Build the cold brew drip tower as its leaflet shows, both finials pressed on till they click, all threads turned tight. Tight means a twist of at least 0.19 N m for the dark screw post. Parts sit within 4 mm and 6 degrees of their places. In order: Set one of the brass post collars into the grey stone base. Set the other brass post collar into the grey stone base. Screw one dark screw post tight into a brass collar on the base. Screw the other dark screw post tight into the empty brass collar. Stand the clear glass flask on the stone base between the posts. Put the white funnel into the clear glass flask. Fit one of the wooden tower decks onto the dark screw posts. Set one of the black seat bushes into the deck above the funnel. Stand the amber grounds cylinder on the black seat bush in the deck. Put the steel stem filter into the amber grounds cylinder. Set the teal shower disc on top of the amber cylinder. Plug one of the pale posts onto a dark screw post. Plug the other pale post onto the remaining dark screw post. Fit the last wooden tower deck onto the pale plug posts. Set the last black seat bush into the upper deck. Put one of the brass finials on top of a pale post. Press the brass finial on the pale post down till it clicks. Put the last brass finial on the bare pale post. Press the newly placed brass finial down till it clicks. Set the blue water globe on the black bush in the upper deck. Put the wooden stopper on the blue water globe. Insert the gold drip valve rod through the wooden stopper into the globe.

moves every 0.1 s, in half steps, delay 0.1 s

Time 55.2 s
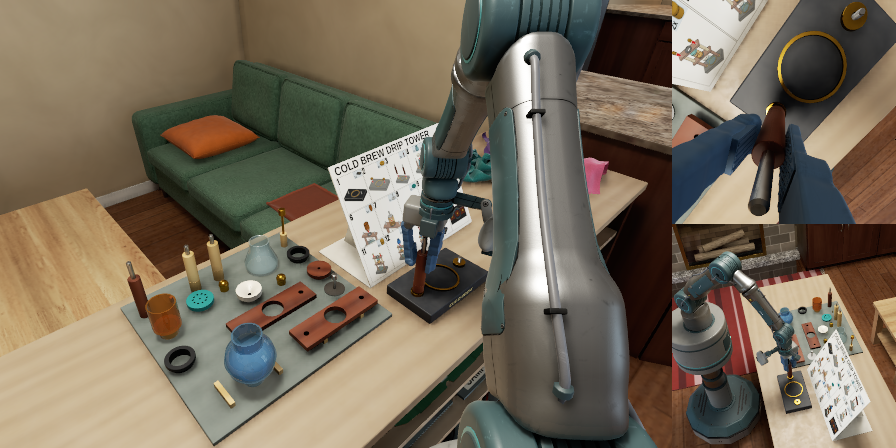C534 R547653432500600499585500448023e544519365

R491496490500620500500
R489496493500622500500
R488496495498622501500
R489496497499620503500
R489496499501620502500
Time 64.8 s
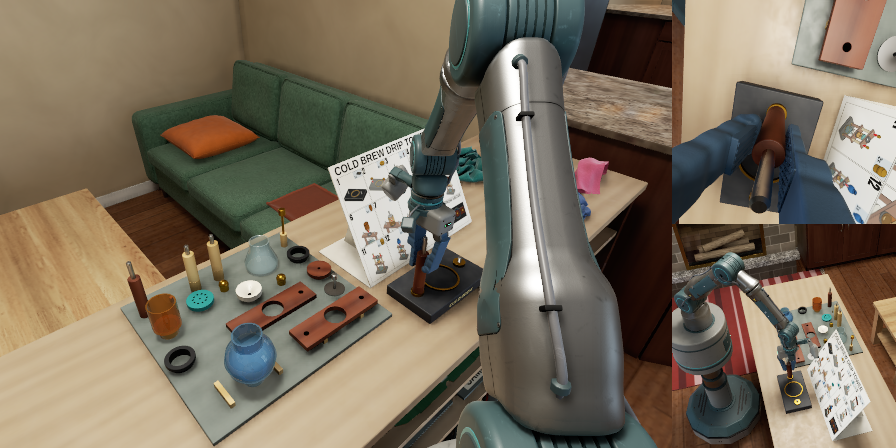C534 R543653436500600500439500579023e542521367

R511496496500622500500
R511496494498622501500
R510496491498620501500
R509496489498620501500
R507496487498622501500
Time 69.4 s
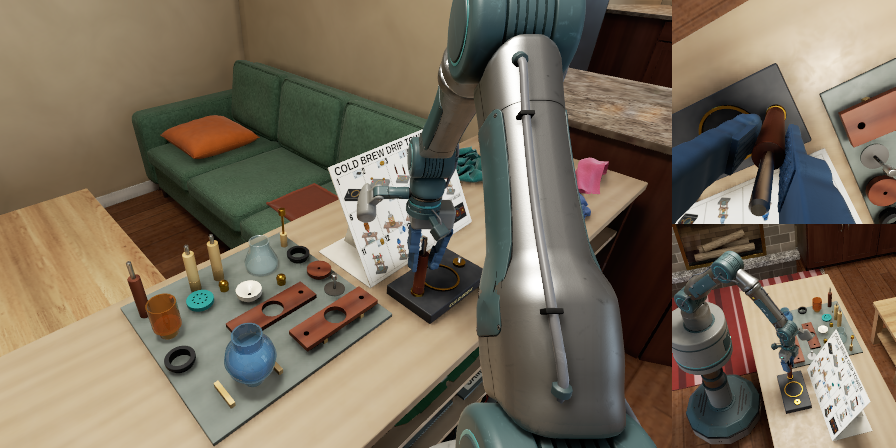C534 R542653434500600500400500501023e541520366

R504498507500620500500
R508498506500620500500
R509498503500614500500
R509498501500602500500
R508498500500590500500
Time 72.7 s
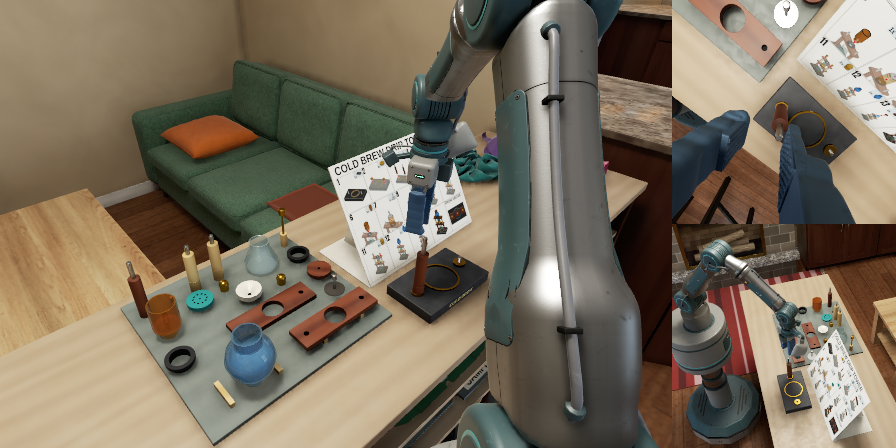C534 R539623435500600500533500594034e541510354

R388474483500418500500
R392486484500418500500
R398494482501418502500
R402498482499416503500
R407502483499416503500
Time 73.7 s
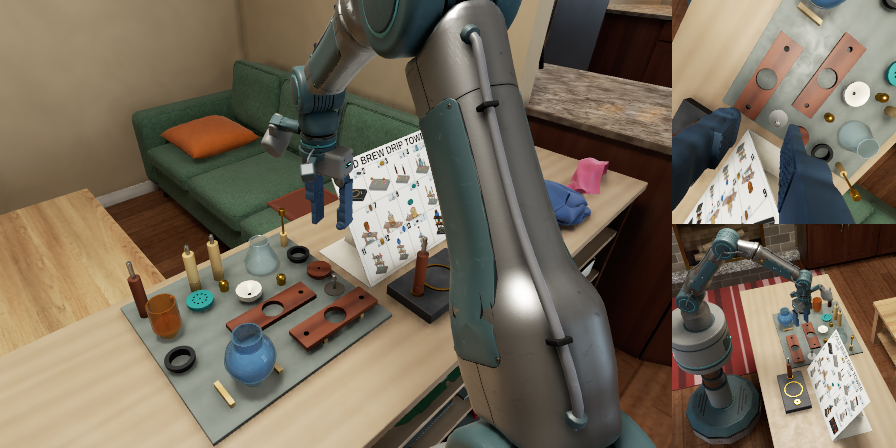C534 R489621429500600500409500542042e519510350

R416512487501418502500
R418512486501418502500
R418512486500418500500
R418512486500418500500
R416514487501418502500
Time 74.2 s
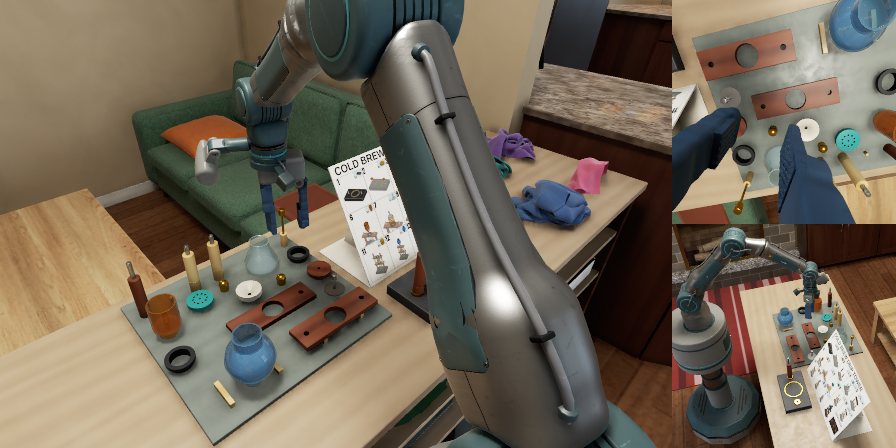C534 R467624427501600500404501471042e509514351

R418514486499416503500
R416516487499416503500
R414516487501418502500
R412516486501418502500
R411516484500418500500
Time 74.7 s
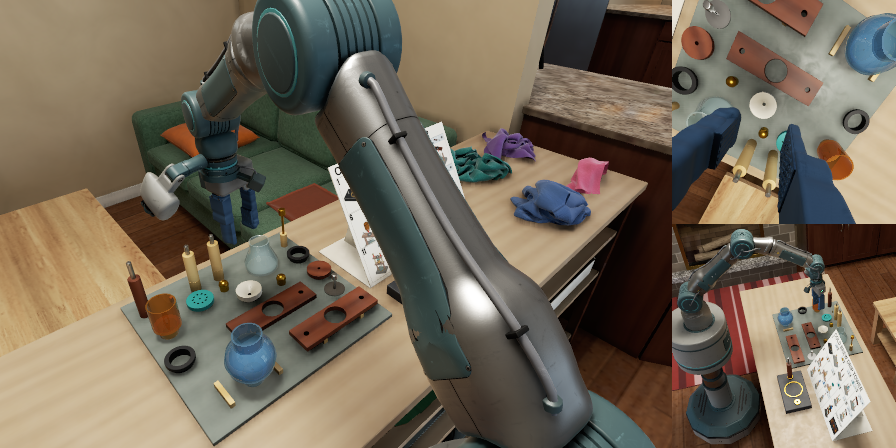C534 R447628424500600500443500418042e497522353

R409518485500418500500
R405520484501418502500
R398520484501418502500
R392520484501418502500
R386522483501420502500
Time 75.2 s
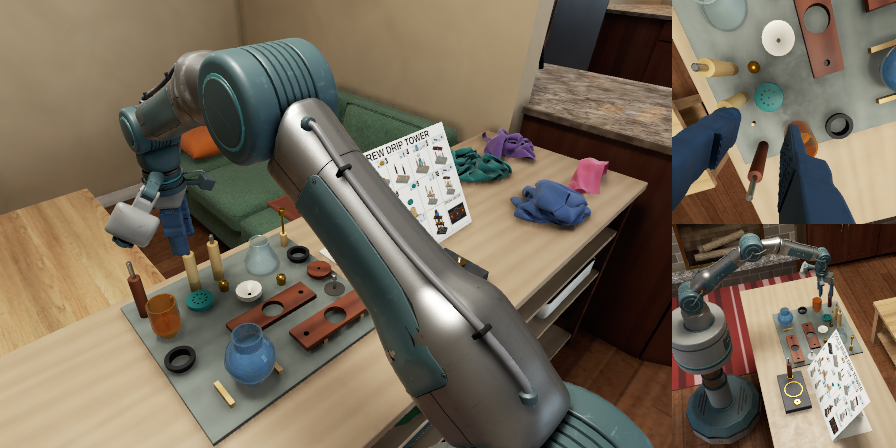C534 R420634421500600500520500402042e483535354

R388524483501426502500
R412536486501440502500
R440548489501456502500
R474548496501476502500
R493538498501490502500
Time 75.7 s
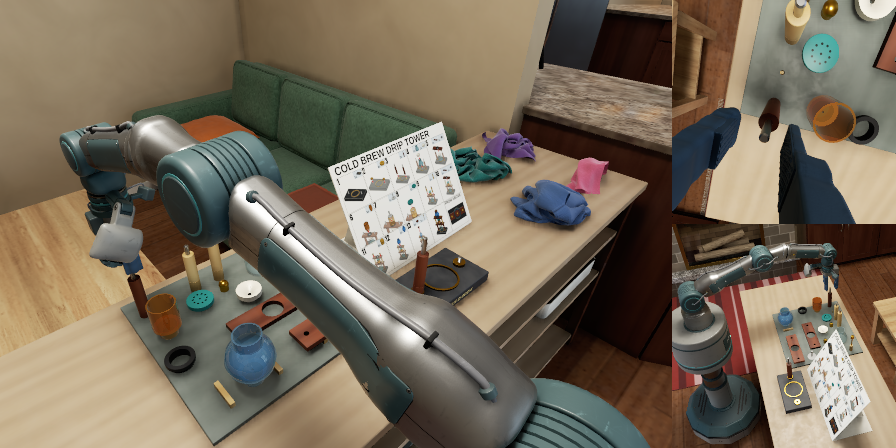C534 R397644418500600500568499426042e468559355

R503518501
hold
R504498499500500500500
hold
hold
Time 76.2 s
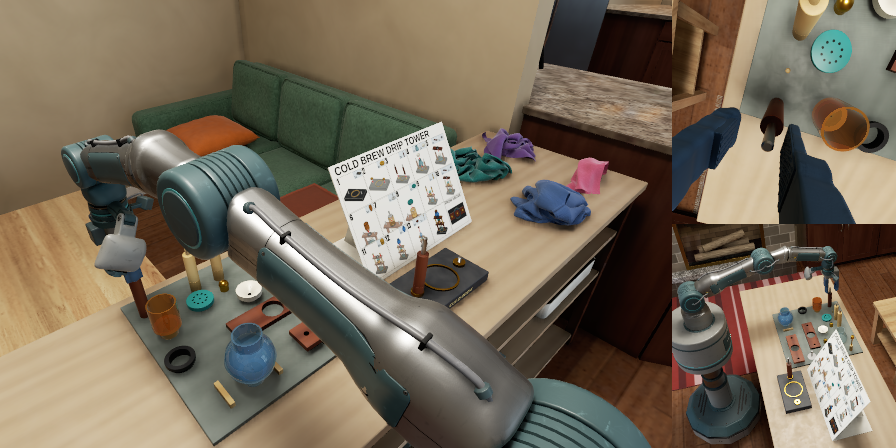C534 R396648418500600500569500428042e467564356

hold
hold
R506496498
R510496499
hold
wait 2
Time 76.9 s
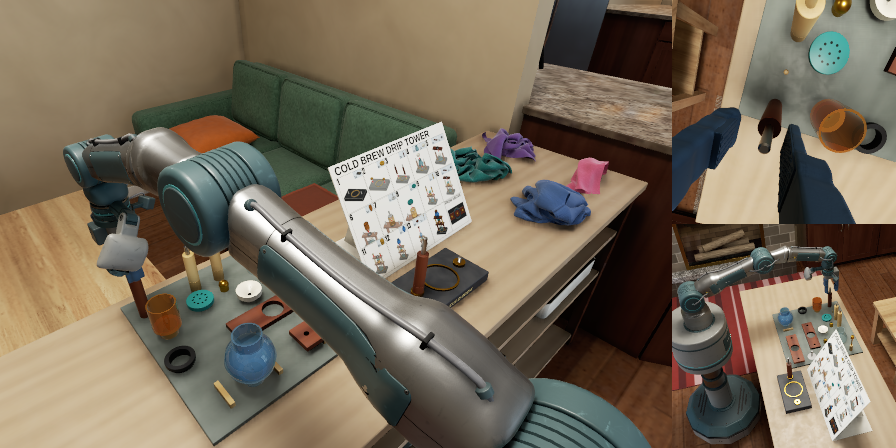C534 R397648418500600500569500428042e467563356

R501514497
R501528497
R502544499
R502542499
R506540498
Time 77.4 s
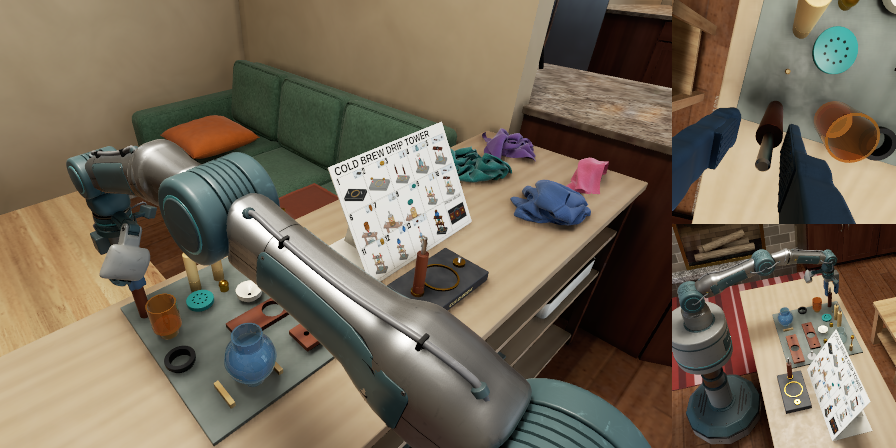C534 R397653418500600500569500428042e466566356

R504528499501500502474
R502516499
R500504500
hold
R502496499
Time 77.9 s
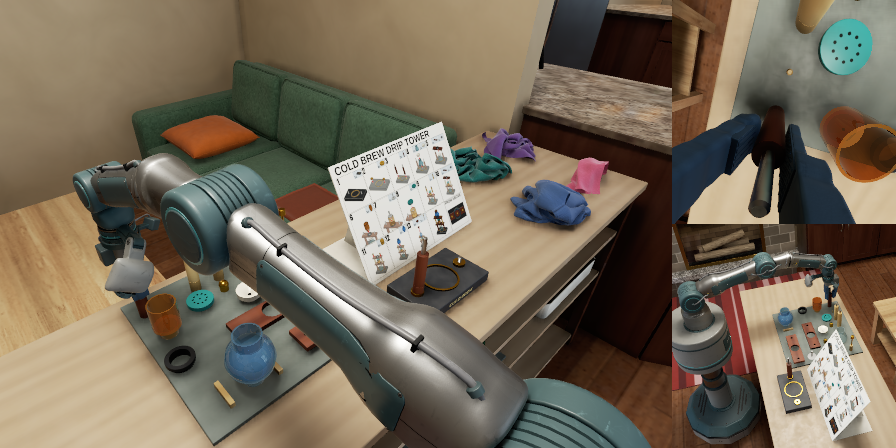C534 R396661418500600500569500428023e466571357

hold
hold
R504474499500500500490
R506448498
R515416502500504500500
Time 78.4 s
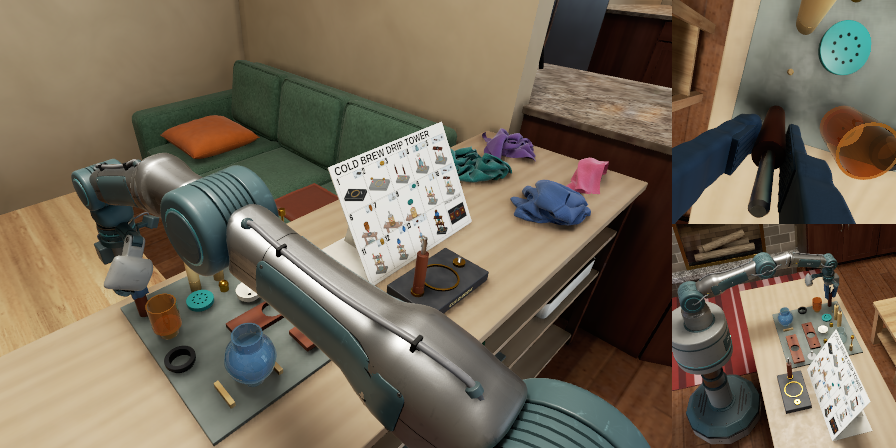C534 R396658419500600500569500428023e466571357

R532404502500510500500
R562410512500516500500
R591432517500518500500
R617462524500522500500
R626482527500526500500
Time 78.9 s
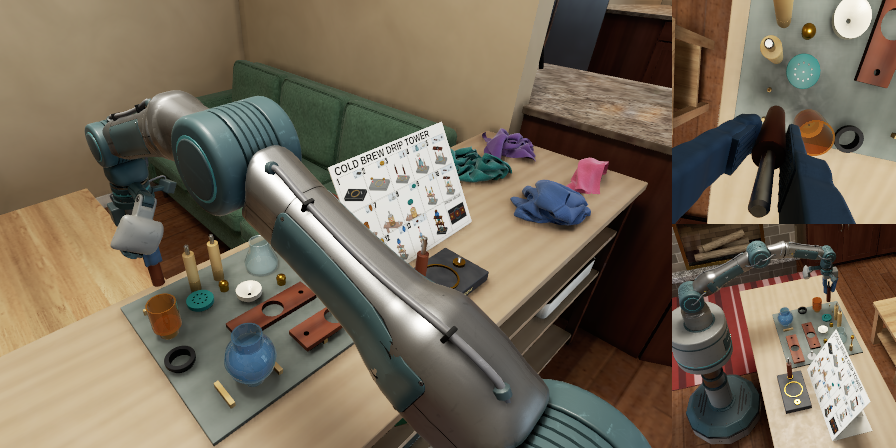C534 R410639421500600500561500421023e474550356

R630492528499528498500
R630492528499530498500
R629492529499530498500
R629492529500532500500
R629494529500534500500
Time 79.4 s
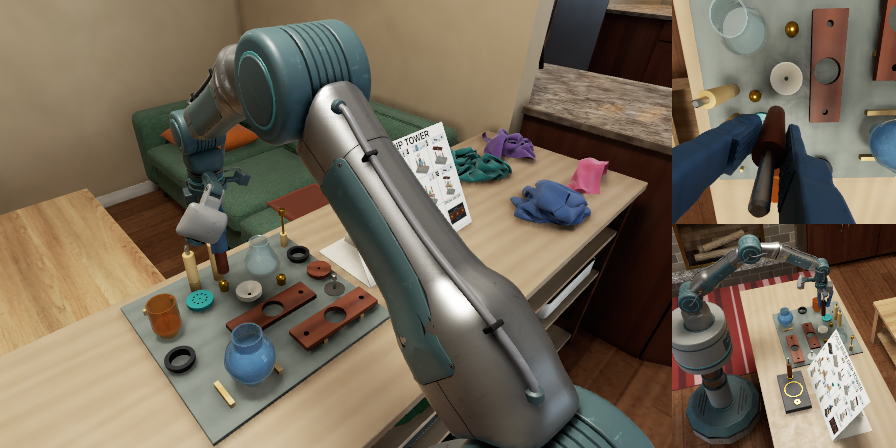C534 R442637429500600500538500408023e491531358

R629494529499534498500
R629496529499536498500
R628498527499536498500
R628498527500536500500
R626498527500536500500
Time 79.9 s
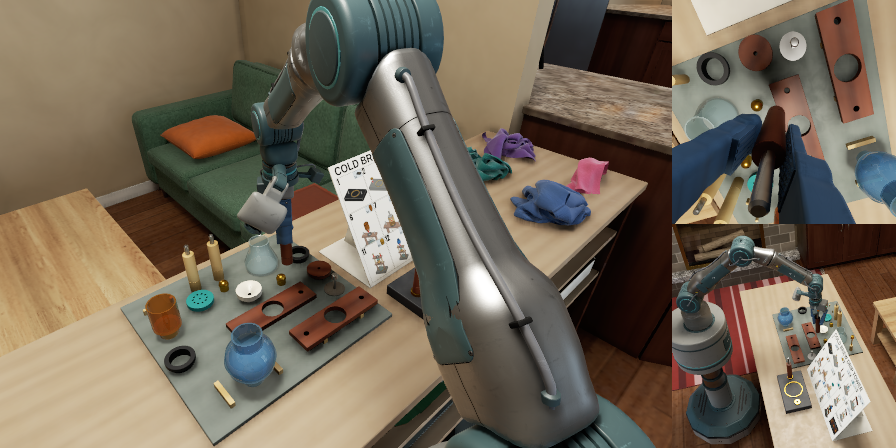C534 R475637436499600500508500400023e508523360

R627500529500536500500
R626502527499536498500
R626502527499534498500
R626502527499534498500
R626504527500532500500
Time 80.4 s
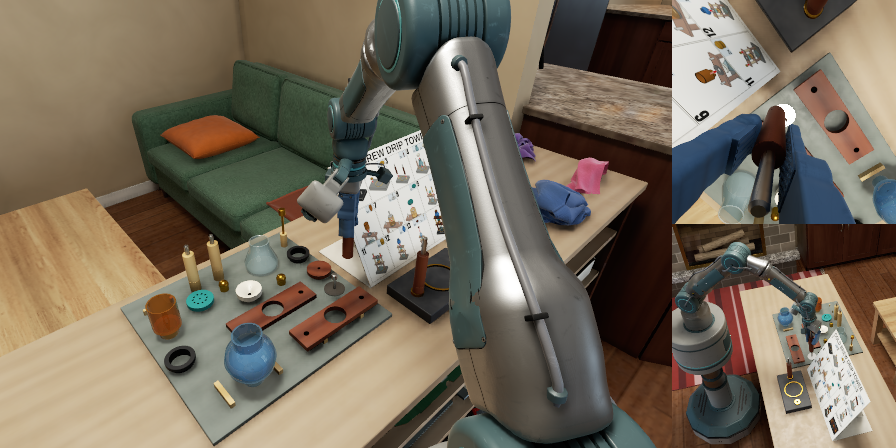C534 R508638443499600499476499403023e524521364

R626506527502532499500
R624508528501530497500
R624506528499528498500
R624506528499526498500
R624506528502524499500
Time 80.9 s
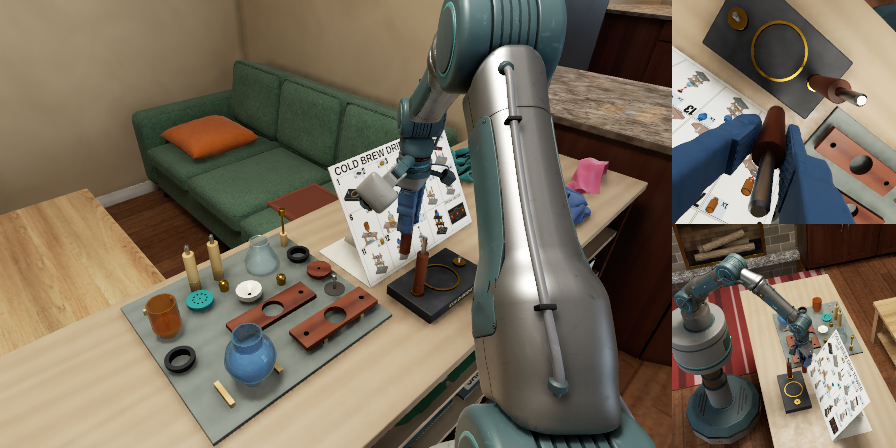C534 R540640450498600499451498413023e539524369

R619506525502522499500
R612506523502518499500
R596506520501512497500
R574506516501506497500
R543514510
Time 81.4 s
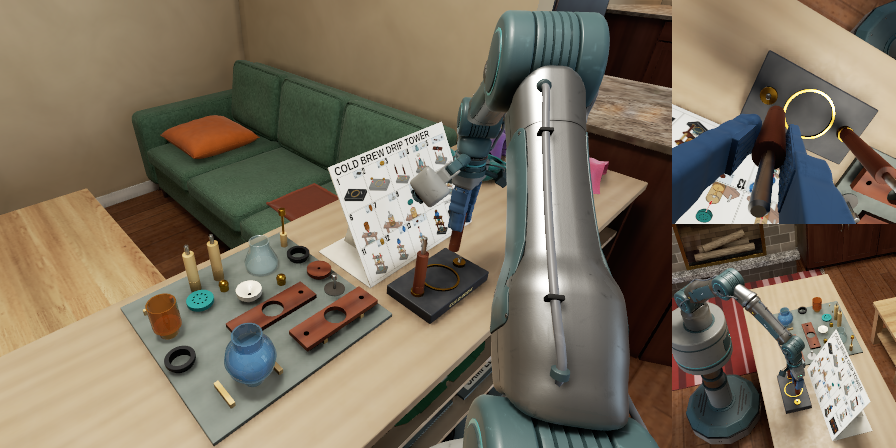C534 R569643456498600500438499421023e554531373

R518522503
R504516499
hold
hold
hold
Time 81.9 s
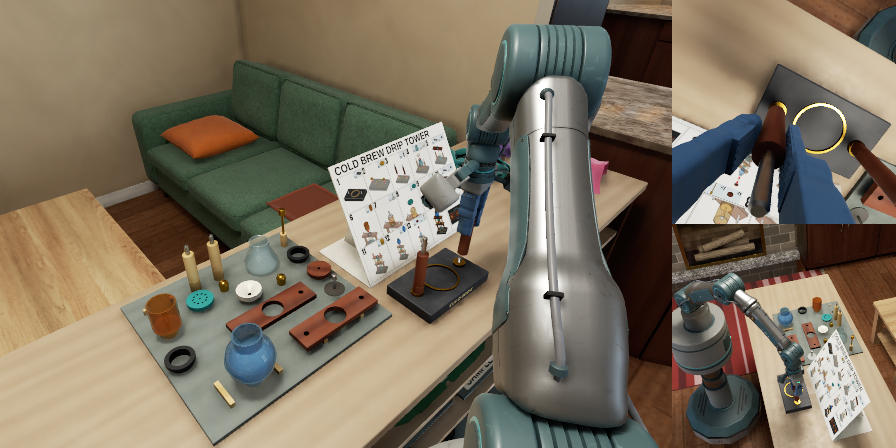C534 R573646457499600500438499422023e557534375

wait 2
R497496497
R495496497500502500500
R495496497
R497498497500500500500
hold
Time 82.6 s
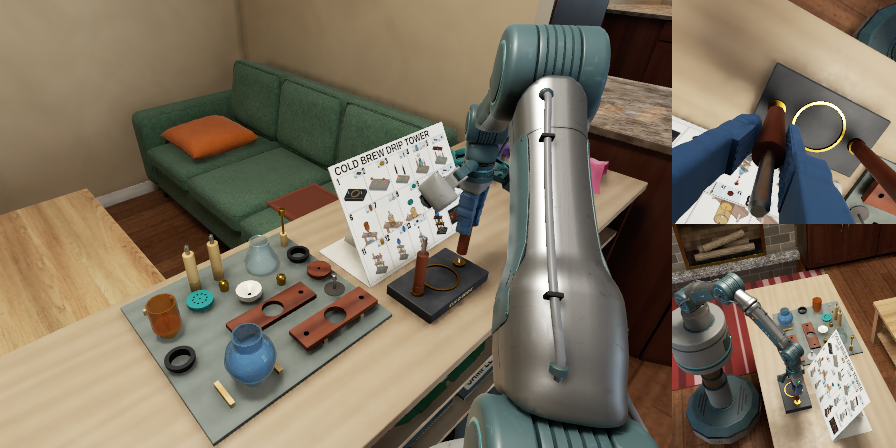C534 R572646457499600500437499422023e557534375

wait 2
R499498496
R499502496
R499504498
R499506498
R499506498
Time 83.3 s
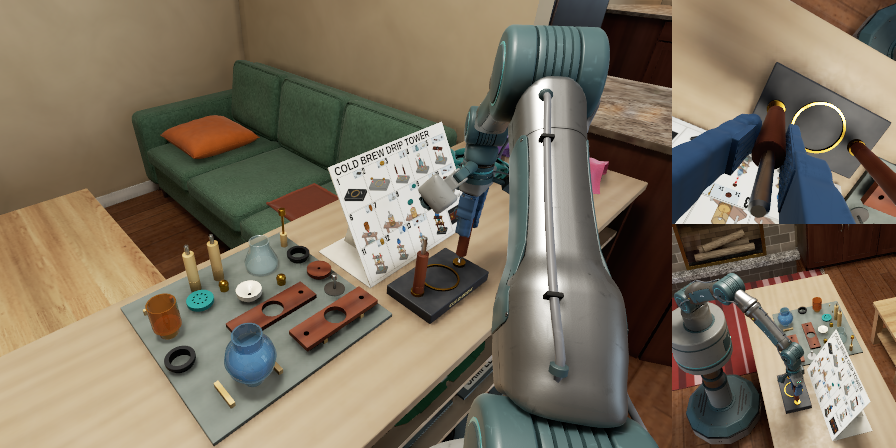C534 R572648457499600500438499422023e557535376

R499506496
R499506496
R499506496
R501506497
R501506497
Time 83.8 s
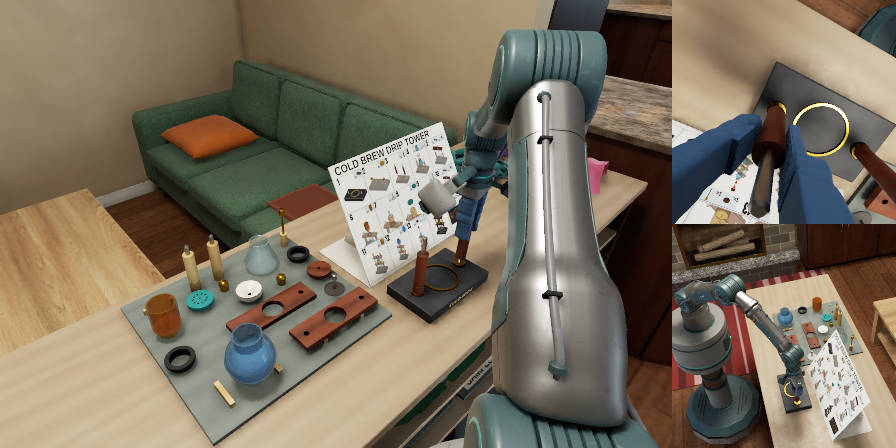C534 R572650457499600500438499422023e557536376

R499506496
R499506496
R499504496
hold
R499496496
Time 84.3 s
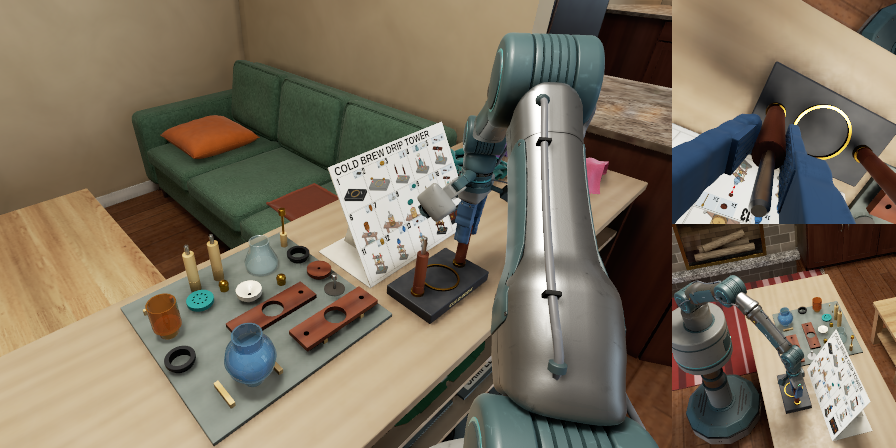C534 R572652457499600500438500422023e557537377

hold
hold
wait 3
R497496499498534501504
R494496502497572499500
R493496504497600499500
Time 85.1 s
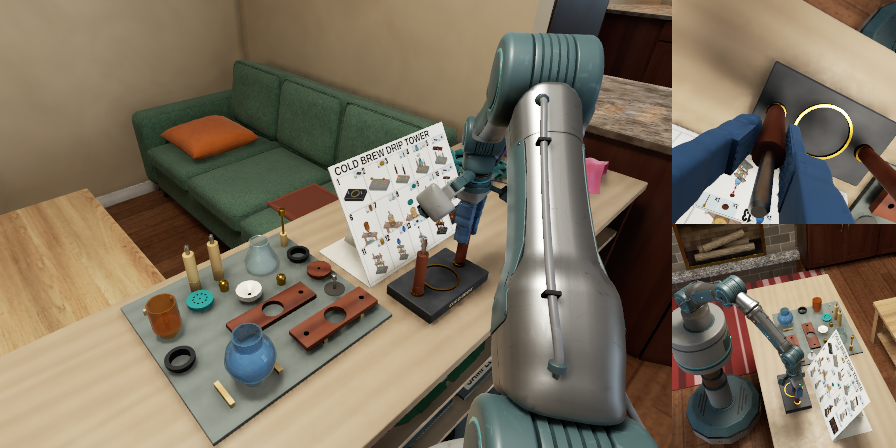C534 R572652458499600500432500427023e557537377

R494496506498610501500
R494496508500618500500
R496496508500618500500
R499496509500618500500
R500496508500618500500
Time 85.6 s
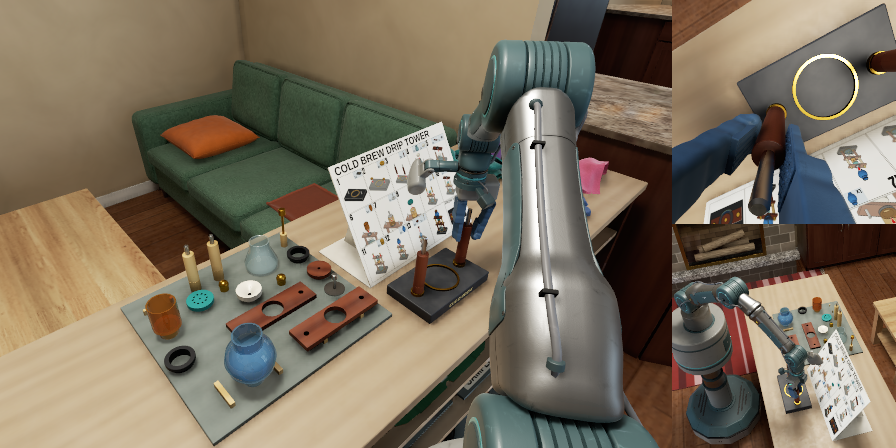C534 R571652460500600499401500514023e556539378

R502496506500620500500
R504496505500620500500
R505496503500618500500
R507496502499618498500
R506496500499620498500
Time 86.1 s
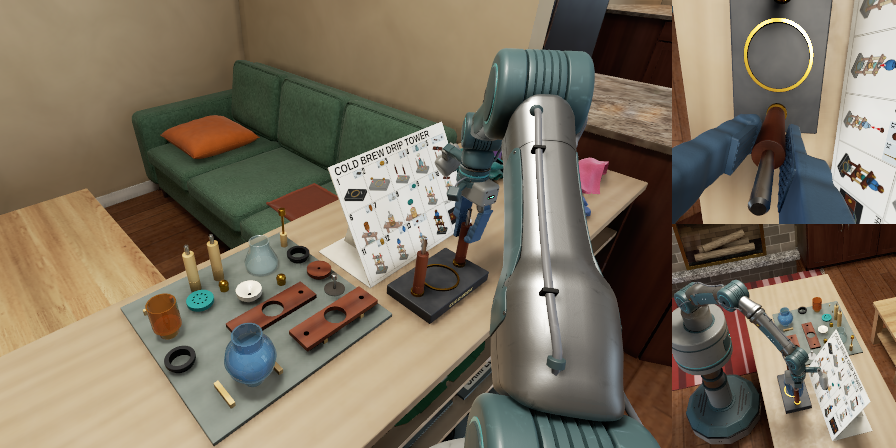C534 R573652462499600499454501589023e557542380

R506496498499620498500
R505496496499618498500
R505496494499618498500
R504496492499618498500
R501496491500618500500
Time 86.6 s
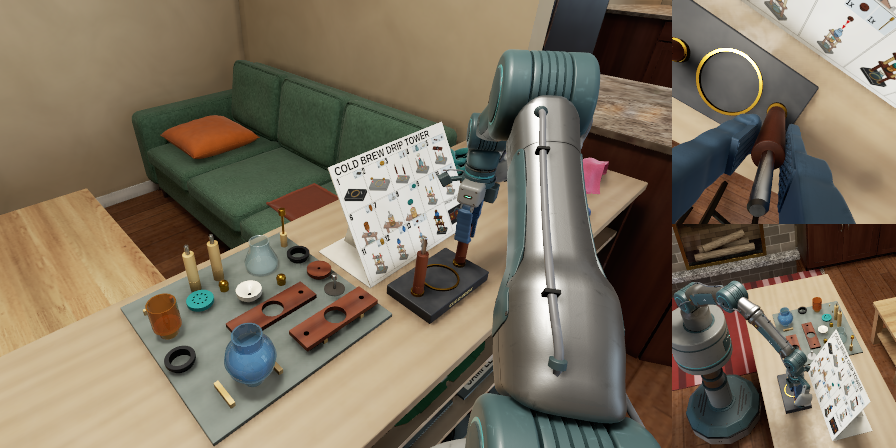C534 R576652462500600499562501578023e559542379

R500496492500608500500
R498496492500592500500
R497496497500556500500
R496496499
hold
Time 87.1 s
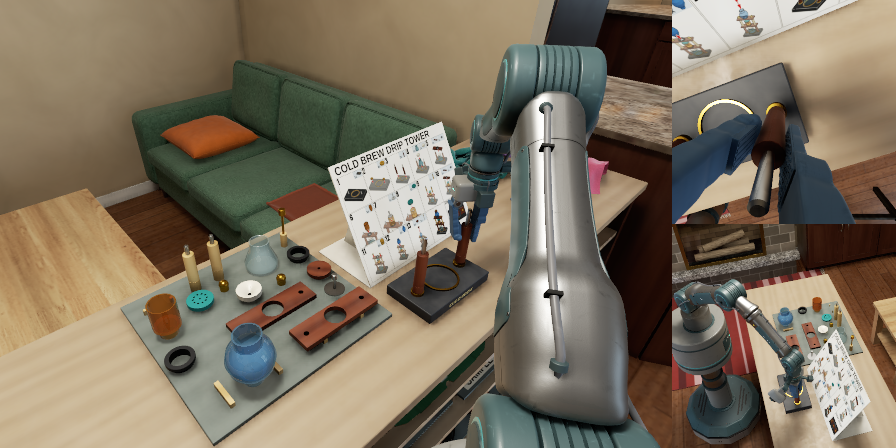C534 R577653459500600500600500506023e559540378

hold
R499496498500500500500
hold
hold
hold
R499496496
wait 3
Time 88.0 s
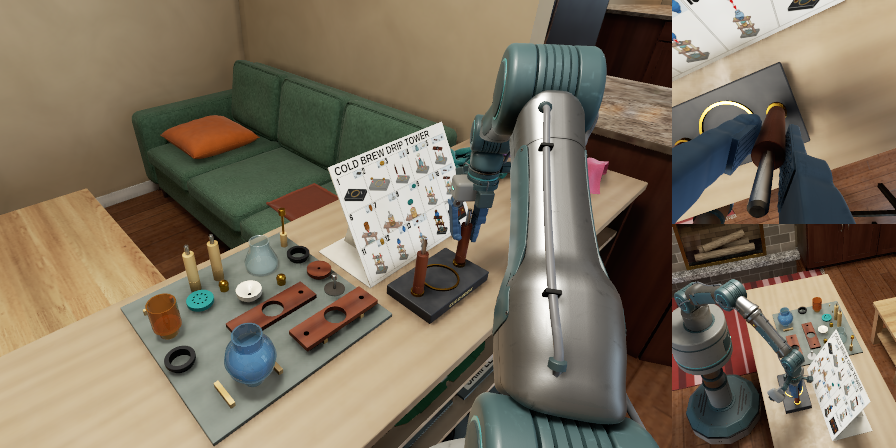C534 R577653459500600499600500505023e559540378

R499496498500500500510
R498496501
R496496501
hold
R496498499502492499500
R497496503502460499500
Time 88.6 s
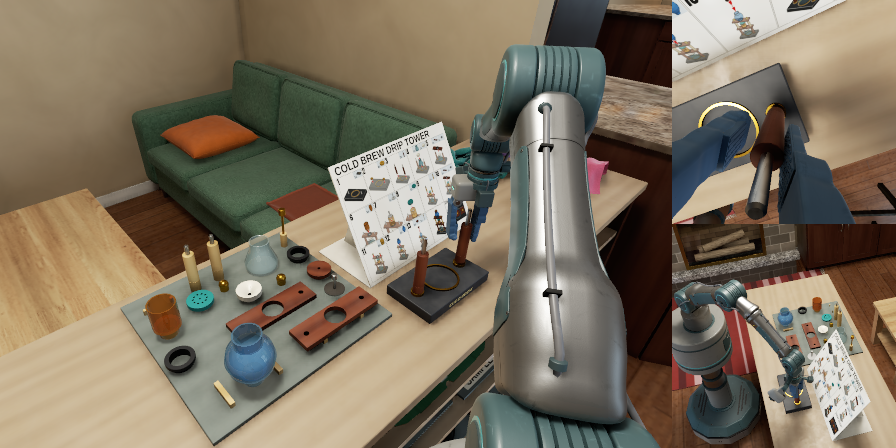C534 R577652460500600499600500505033e559540378

R498496507500426500500
R497496511501398502500
R495498510501384502500
R490498509503380501500
R487498506502378499500
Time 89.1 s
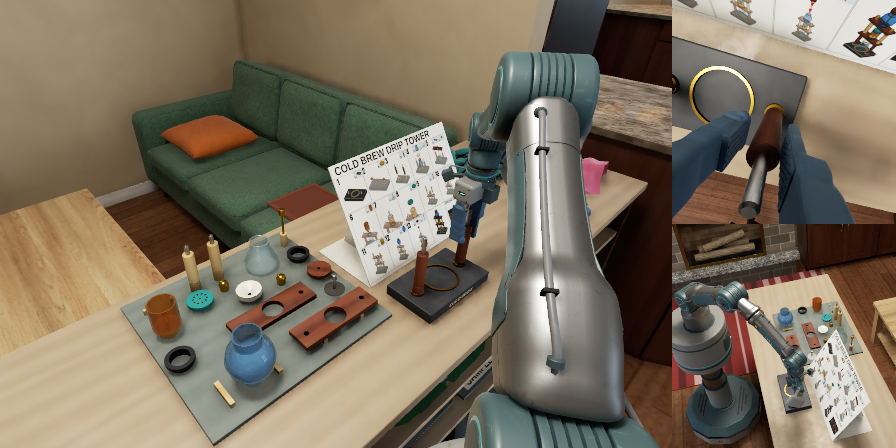C534 R576652463500600499568501573033e559542380

R484496503502378499500
R483496499500380500500
R482496495501380502500
R485496492501380502500
R486496490501378502500
